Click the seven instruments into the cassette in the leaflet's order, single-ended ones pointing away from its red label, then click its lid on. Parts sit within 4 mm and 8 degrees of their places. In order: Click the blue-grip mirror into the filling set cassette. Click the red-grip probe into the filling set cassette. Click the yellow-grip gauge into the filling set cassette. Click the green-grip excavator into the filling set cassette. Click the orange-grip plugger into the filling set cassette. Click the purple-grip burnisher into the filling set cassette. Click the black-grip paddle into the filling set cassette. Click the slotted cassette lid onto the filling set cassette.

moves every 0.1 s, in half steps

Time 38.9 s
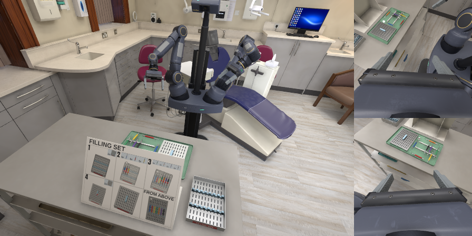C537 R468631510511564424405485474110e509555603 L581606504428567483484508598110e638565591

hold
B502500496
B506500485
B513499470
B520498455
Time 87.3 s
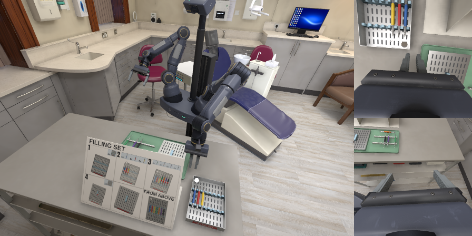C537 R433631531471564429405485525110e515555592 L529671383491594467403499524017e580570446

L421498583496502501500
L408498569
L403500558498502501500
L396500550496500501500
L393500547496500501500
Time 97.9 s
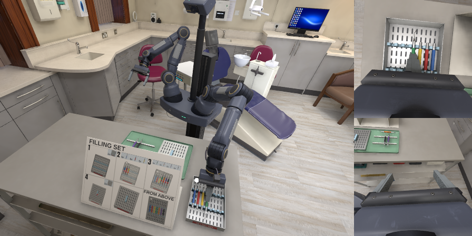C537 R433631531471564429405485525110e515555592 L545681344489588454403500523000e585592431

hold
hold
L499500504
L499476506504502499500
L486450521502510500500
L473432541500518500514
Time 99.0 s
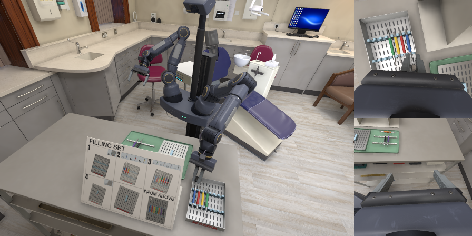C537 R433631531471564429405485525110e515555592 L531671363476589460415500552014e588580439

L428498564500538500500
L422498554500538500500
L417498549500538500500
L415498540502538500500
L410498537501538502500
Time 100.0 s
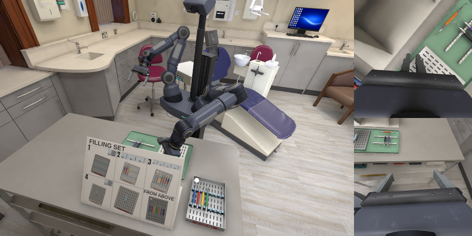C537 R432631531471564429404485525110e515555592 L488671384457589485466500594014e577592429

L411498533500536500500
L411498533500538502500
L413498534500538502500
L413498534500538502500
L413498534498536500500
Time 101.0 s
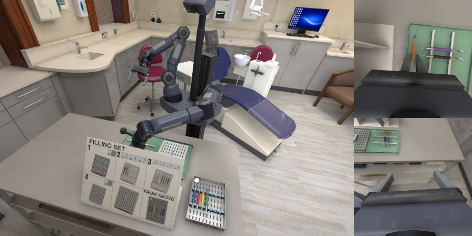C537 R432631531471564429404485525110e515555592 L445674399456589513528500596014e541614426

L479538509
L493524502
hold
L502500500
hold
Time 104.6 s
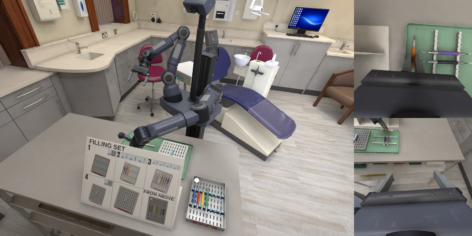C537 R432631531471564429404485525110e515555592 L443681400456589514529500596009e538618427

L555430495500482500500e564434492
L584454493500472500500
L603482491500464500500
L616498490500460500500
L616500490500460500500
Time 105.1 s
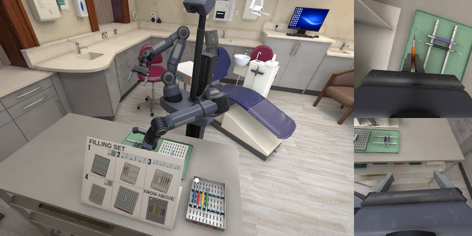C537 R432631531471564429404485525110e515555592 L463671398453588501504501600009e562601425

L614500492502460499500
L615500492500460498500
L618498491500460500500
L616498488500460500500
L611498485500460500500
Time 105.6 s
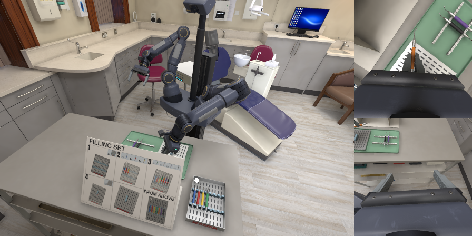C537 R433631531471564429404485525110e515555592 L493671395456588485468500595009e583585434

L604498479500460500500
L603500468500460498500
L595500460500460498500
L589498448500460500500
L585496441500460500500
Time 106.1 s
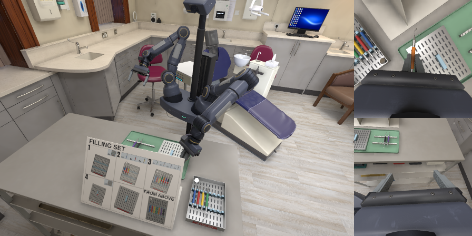C537 R433631531471564429404485525110e515555592 L518671386464589471437500578009e592577443

L579498433500460500500
L573498426500460500500
L567498416498460500500e488508491
L562498411498460500500
L559498406498460500500
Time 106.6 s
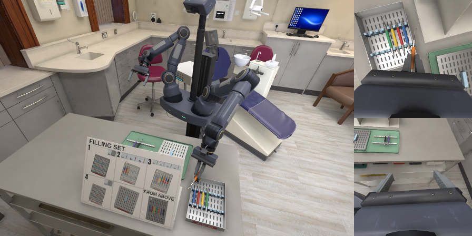C537 R433631531471564429404485525110e515555592 L536671366476589460414500551009e592578442

L559500408500460500500
L555506413500464500500
L551512422498468500500
L537526445498478500500
L520534470
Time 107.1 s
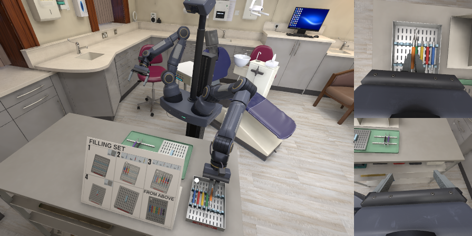C537 R433631531471564429404485525110e515555592 L549674345488589455403499525009e588587434

L507526489
L502508499
hold
hold
L500498502500498500500
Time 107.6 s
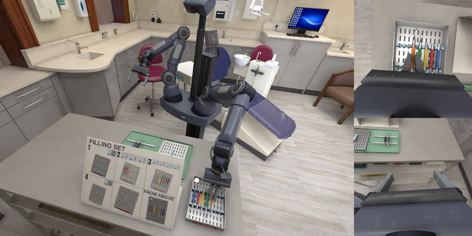C537 R433631531471564429404485525110e515555592 L551678344489589455403500524009e588590433

hold
L500502502
L500508502
L500514502500500500510
L500516502500500500504
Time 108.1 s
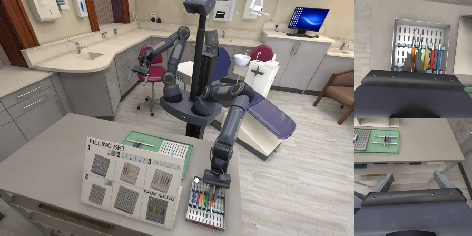C537 R433631531471564429404485525110e515555592 L550681343489589455403500523009e588591432

L500512502
hold
L499502504
hold
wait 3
L500492502
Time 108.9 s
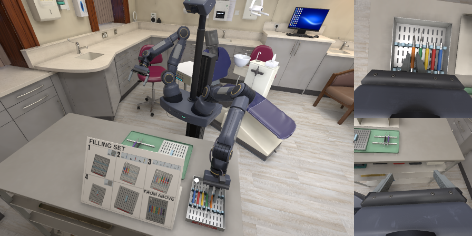C537 R433631531471564429404485525110e515555592 L550682343489589455403500523013e587592431

L500488502500500498487
L500486502
hold
hold
hold
hold
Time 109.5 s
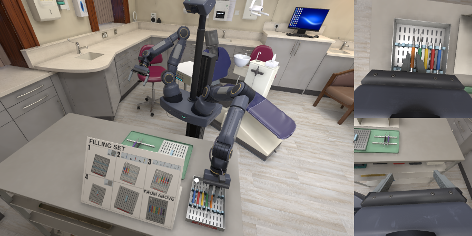C537 R433631531471564429404485525110e515555592 L550680344490589455403500523013e587591432

hold
hold
L500500502
L500504502
L500512502
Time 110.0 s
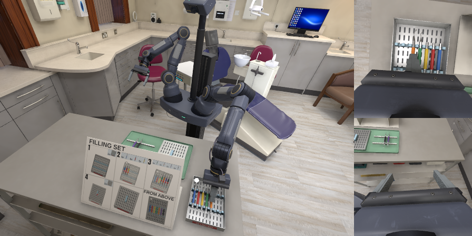C537 R433631531471564429404485525110e515555592 L550681343490589455403500523000e587591432

L500516502
L499520504
L499522504
hold
hold
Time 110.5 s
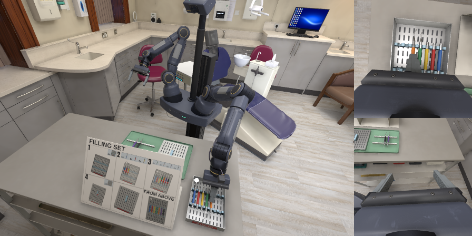C537 R433631531471564429404485525110e515555592 L550681343490588454403501523000e587592431

L499498504
L496474507
L482448520
L463432540500502502517
L442454564500502500500
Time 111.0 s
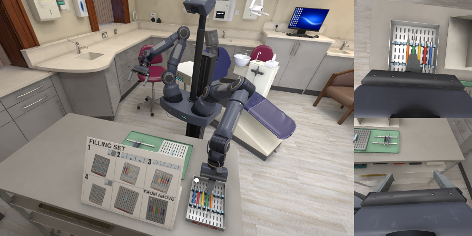C537 R433631531471564429405485525110e515555592 L545672348489589455403500523000e587586435

L429482577
L421498583
L419498583
L420498581e451466523
L420498579502502500500e449470520
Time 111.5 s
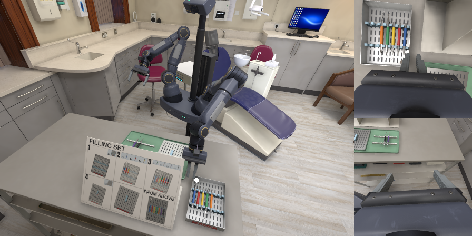C537 R433631531471564429405485525110e515555592 L525671369489589455403500524017e577575441

L416500578e450478516
L415498575
L413498573
L412498570
L410500570500502500500
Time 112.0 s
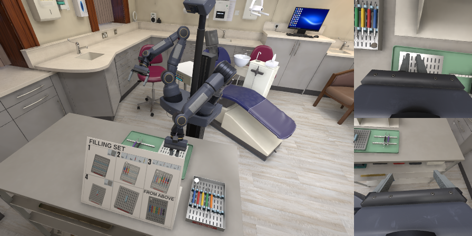C537 R432631531471564429405485525110e515555592 L503671387489589456403500524017e563571445

L409500566
L408498563502502500500
L408498561
L406498561
L403498564500502500500
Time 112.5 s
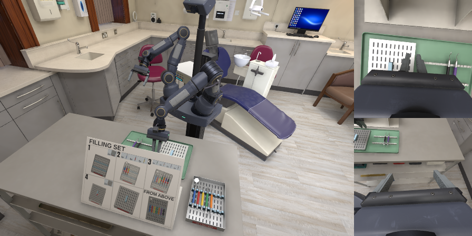C537 R432631531471564429405485525110e515555592 L479671403489589457403500525017e548572447

L404498562
L408498561
L409500559502502500500
L409500559
L416506553
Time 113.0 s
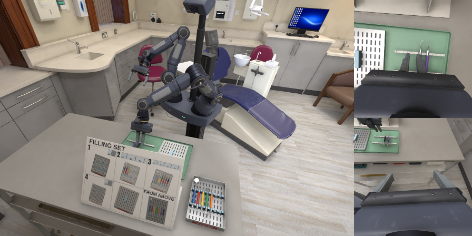C537 R432631531471564429405485525110e515555592 L454672418488590458404500527017e530578451

L426516549
L450528533
L472532520
L490524508
hold
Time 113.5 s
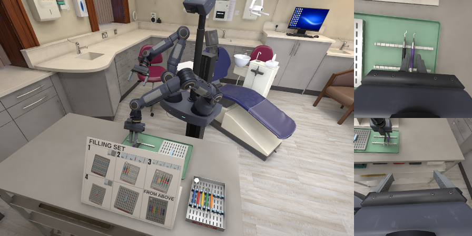C537 R432631531471564429404485525110e515555592 L444678424488590458404500527017e519585454

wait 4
L502498499
hold
hold
hold
L504508501
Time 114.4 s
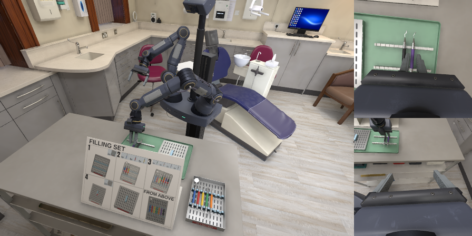C537 R432631531471564429404485525110e515555592 L445678424488590458404500527017e519585454

L503520503
L503526503
L504522501
L502512500
hold
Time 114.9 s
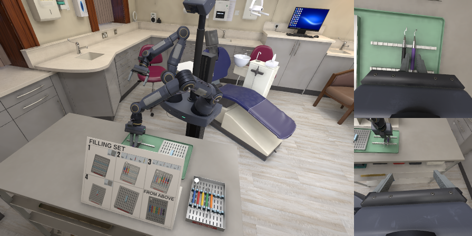C537 R432631531471564429404485525110e515555592 L445683424488590458404500527017e517587454

hold
L502498500500500500483
hold
hold
hold
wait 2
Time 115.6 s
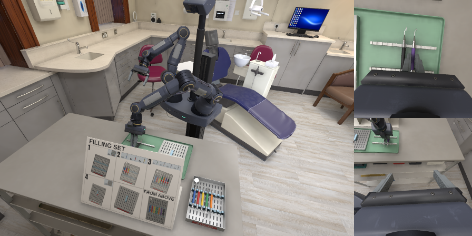C537 R432631531471564429404485525110e515555592 L445683424488590458404500527009e517587454

hold
hold
L504474501
L509450498
L534438488
L566448476
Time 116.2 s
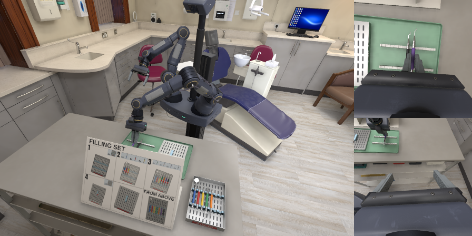C537 R432631531471564429404485525110e515555592 L449674422488590458404500527009e522583454

L592468464
L605486459
L610498456500498498500
L610498456
L609500453
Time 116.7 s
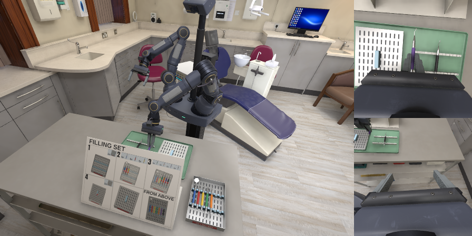C537 R432631531471564429404485525110e515555592 L475671412489590458404500526009e541572450

L609498451
L606498447500498500500
L602498441
L595498435
L596498432500498500500
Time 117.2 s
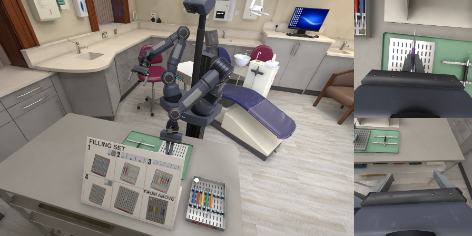C537 R432631531471564429404485525110e515555592 L501671397489590458403500525009e560568448

L591498428
L588498423
L582498420
L583498418498498500500
L581498415
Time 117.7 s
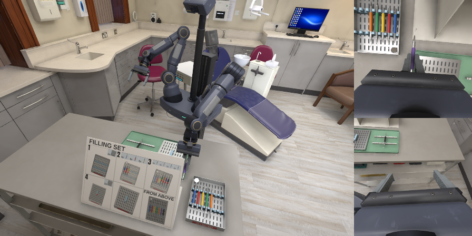C537 R433631531471564429404485525110e515555592 L523671376490590457403500524009e573571445

L579498417
L579498417
L579498417500498500500
L579498417
L578500419
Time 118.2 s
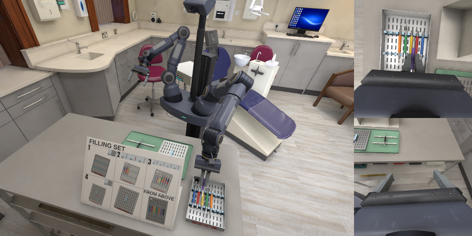C537 R433631531471564429404485525110e515555592 L543671354490590458403500523009e584580438

L573506424
L559514437
L544526456
L525532475
L511522490
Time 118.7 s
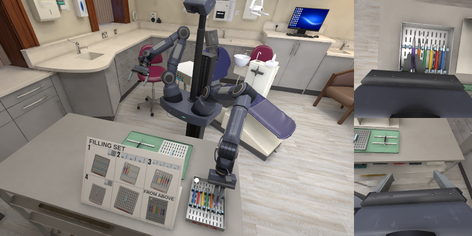C537 R433631531471564429404485525110e515555592 L555678342490590458403500523009e589591432

L502508499
hold
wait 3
L499496504
L497494505
hold
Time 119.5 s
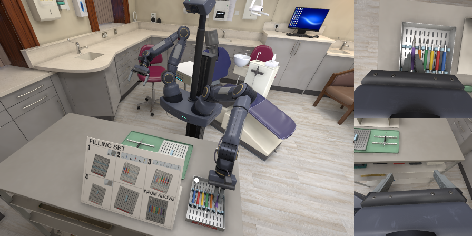C537 R433631531471564429404485525110e515555592 L555678342490590457403500523009e589592432

hold
L501498502
hold
L501502502
L501510502
L501516504500500500510
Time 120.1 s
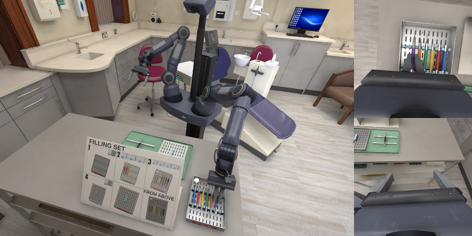C537 R433631531471564429404485525110e515555592 L555679342490590457403500523009e589592432

L501518504500500502505
L501514504
hold
hold
hold
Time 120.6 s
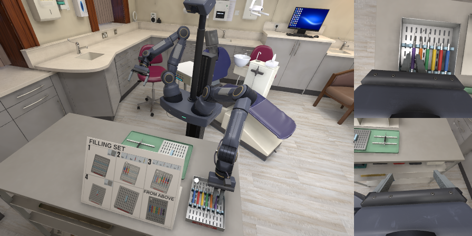C537 R433631531471564429404485525110e515555592 L555682342490590457403500523014e590594431

hold
hold
hold
L500490502
L500484502500500500486
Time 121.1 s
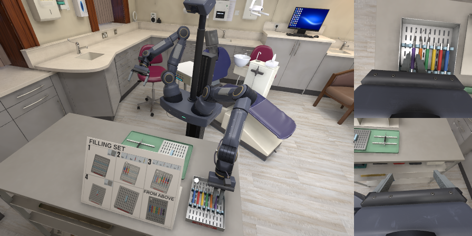C537 R433631531471564429404485525110e515555592 L555681342490590457403500523014e590593431

L500486502
hold
hold
hold
L500504502
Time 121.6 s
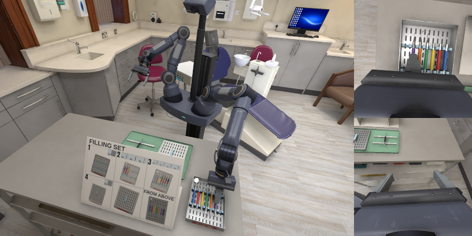C537 R433631531471564429404485525110e515555592 L555680342490590457403500523000e590593431

L500512502
L500518502
L499520504
L499522504
hold
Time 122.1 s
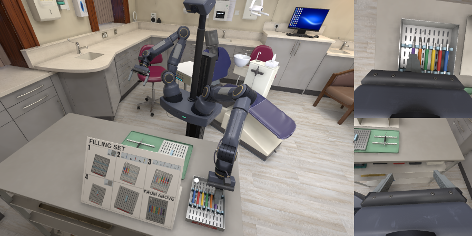C537 R433631531471564429404485525110e515555592 L555681342489589456403500523000e590594431

hold
L499498504e494496500
L497474505
L482448520
L463432538500500500517
L441450561
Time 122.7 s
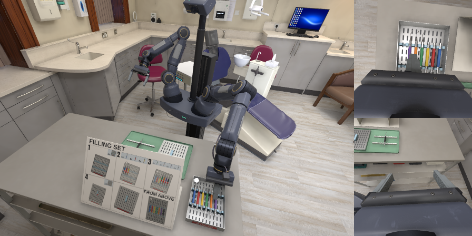C537 R433631531471564429404485525110e515555592 L551674345490590457403500523000e588587434

L425478574
L420498581
L422498579500502500500
L422498579
L420498579
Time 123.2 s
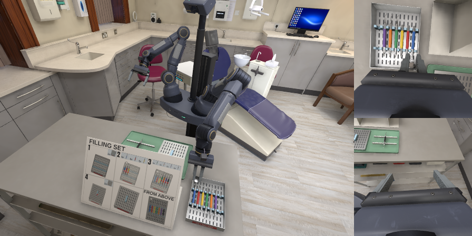C537 R433631531471564429405485525110e515555592 L532671364489590457403500524017e579576441

L419500576
L419498576500502500500
L415498575
L415498575
L411500572
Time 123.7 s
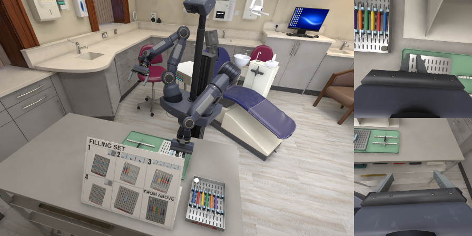C537 R433631531471564429405485525110e515555592 L510671383489590457403500525017e567571445

L412498569
L410498568500502500500e437496513
L409498568
L410498564
L408500563
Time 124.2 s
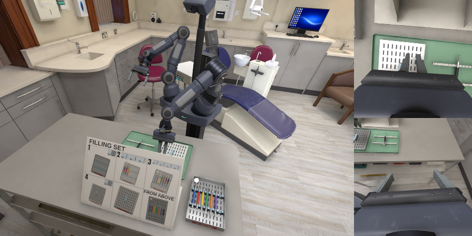C537 R432631531471564429405485525110e515555592 L487671400489590457403500525017e551570448

L409500559500502500500
L404498560
L407498559
L409500557
L414506554
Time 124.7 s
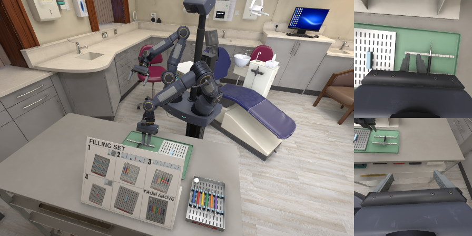C537 R432631531471564429404485525110e515555592 L463671415489590457404500526017e534575451

L426516547
L453528531
L473532518
L490522508500502502500
hold
